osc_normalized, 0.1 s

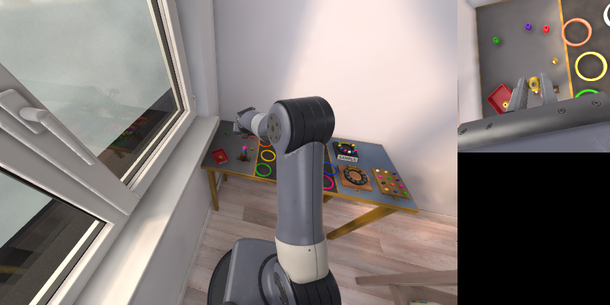R 639 223 172, 50 6 -86, 12 -99 0, 22. Camera 17 171 733, 64 14 -75, 22 -98 0

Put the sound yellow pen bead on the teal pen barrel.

[-0.011, -0.011, -0.011, 0.000, 0.000, 0.000, 0.63]
